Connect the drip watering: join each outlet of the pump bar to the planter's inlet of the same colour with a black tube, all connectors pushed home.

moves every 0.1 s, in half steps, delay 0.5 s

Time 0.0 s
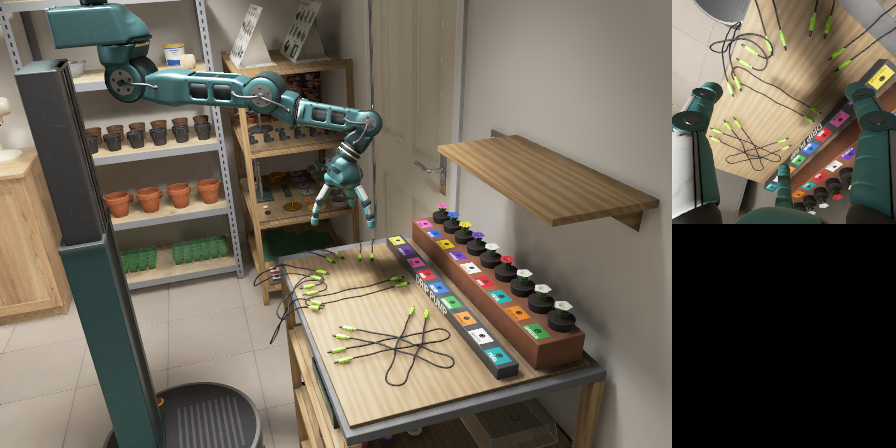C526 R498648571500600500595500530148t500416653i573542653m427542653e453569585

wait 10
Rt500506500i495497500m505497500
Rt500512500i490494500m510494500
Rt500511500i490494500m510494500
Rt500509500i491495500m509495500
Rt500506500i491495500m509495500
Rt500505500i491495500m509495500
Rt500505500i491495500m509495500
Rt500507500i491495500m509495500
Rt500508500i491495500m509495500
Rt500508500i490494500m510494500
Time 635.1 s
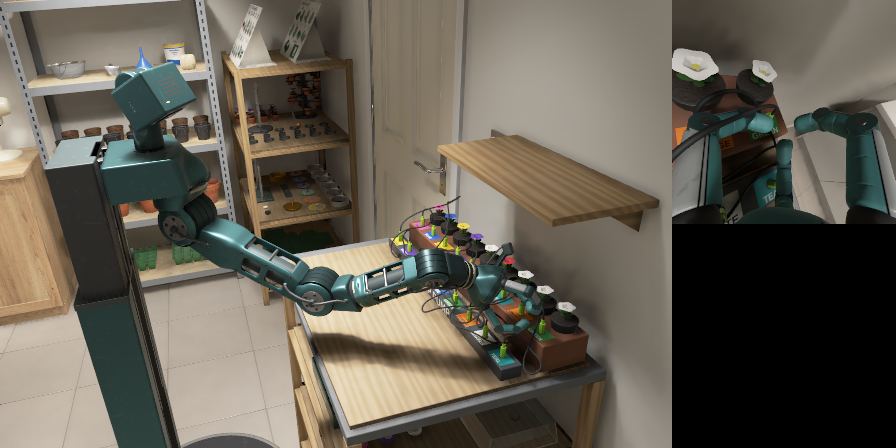C526 R591672484580547461461491408027t500478637i519511637m482511636e480667509

hold
R500500500
Rt500497500i502501500m497501500
R496500499t500492500i507504500m493504500
R492498498t500488502i512507503m488507504
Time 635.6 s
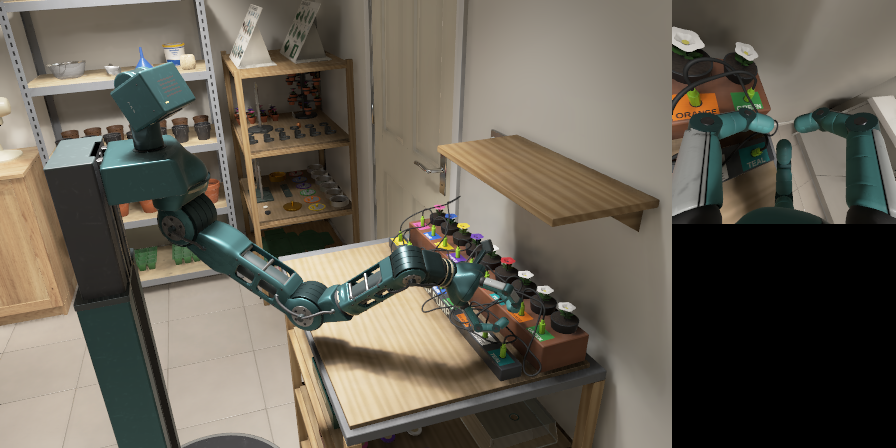C526 R581667479580547462461491408026t500478637i519511637m482511636e475673506

R491494496t500487507i513507507m487507508
R489492496i509505507
R484492497
R480490496502500500500
R476488495
R473486494502498500500
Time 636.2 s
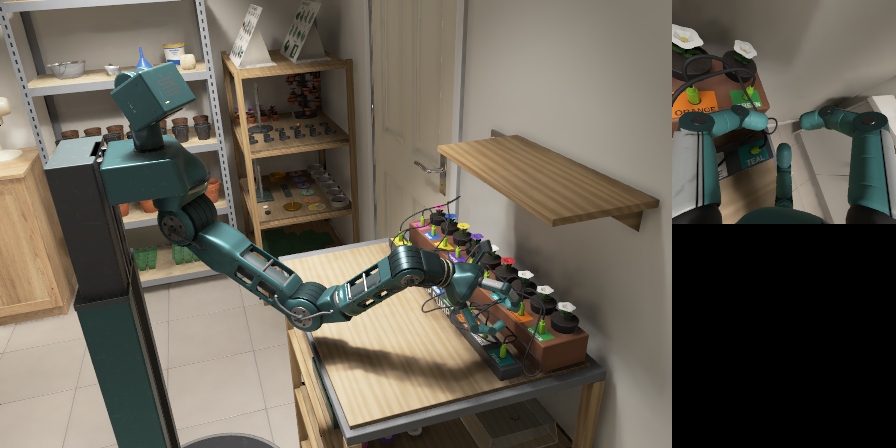C526 R580667479580547461461491408045t500469638i527515638m474515638e475673505

R470484496
R466484495502498502500t500499500
R466484497
R464484497
R464486497502500502500
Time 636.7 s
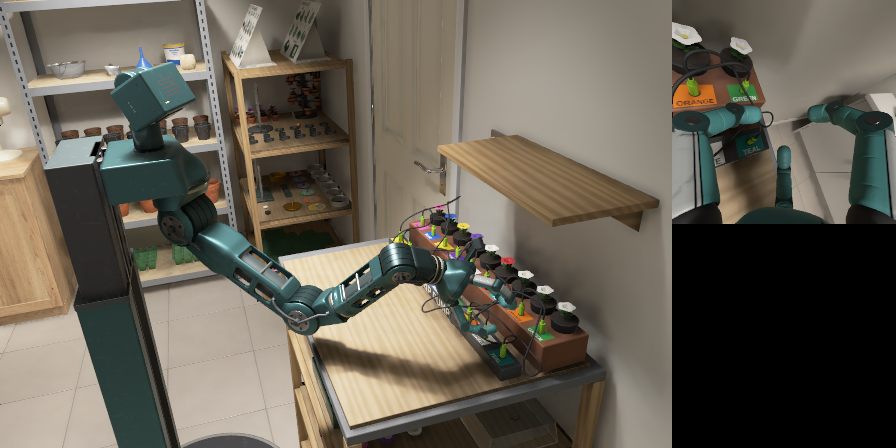C526 R574664478580547462461491408059t500463644i533519644m467519644e473675504

R464488497
R464488497500500502500
R462490498499500504500
R462490498
R462490498499500504500
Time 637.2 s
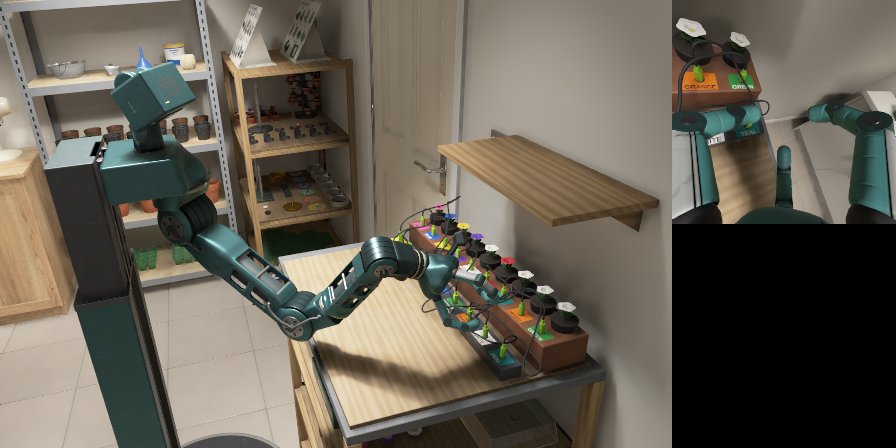C526 R565660477580548464463492408060t500462644i533519644m467519644e471677502

R460492498497500504500
R458492498
R457494500497500504500
R459494500
R462494498497502504500
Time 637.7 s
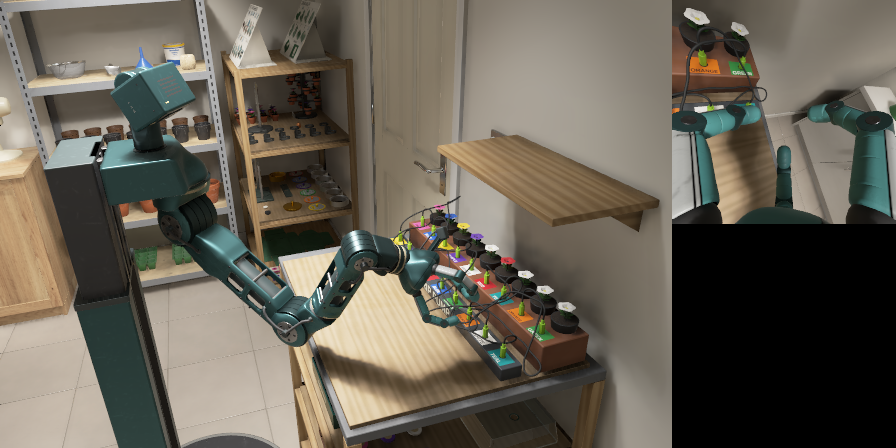C526 R555657476578550464463491408060t500462644i533519644m467519644e468679500

R465496499
R469496500499502504500
R471498500499502504500
R475498501497500504500
R480498500
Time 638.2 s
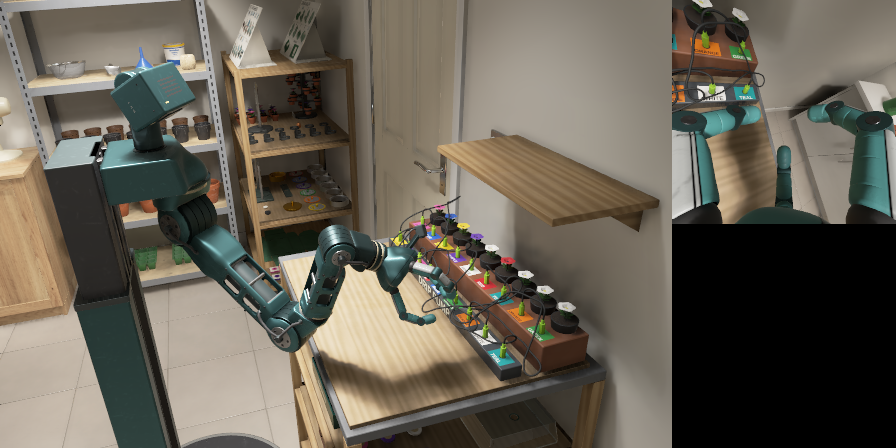C526 R543655476577551462463488408060t500462644i533519644m467519644e465681498

R484498499500500502500
R488500500500502502500
R494500501
hold
hold
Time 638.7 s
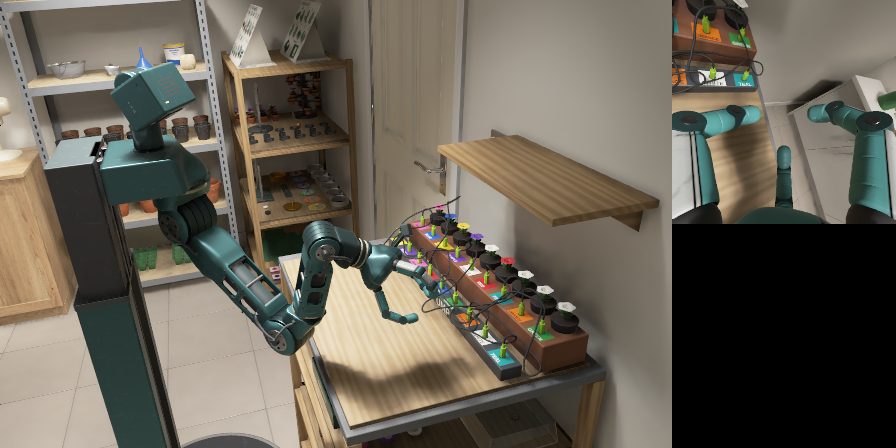C526 R535654476575553461463485408060t500462644i533519644m467519644e463682496

hold
hold
hold
hold
hold
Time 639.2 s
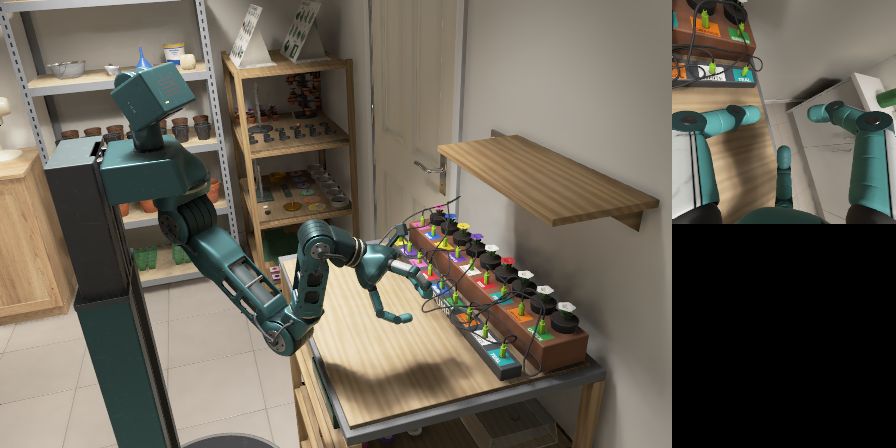C526 R533654476574553460462484409060t500462644i533519644m467519644e463682496

hold
hold
hold
hold
hold
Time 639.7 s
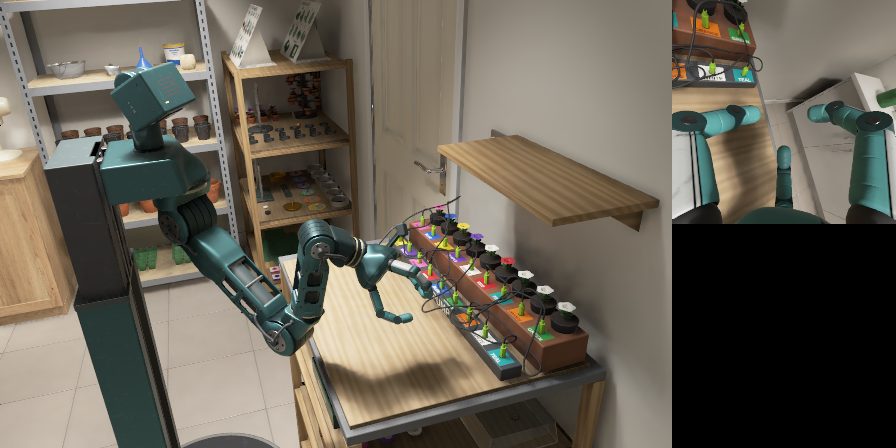C526 R533654476574553460462484409060t500462644i533519644m467519644e463682496

done
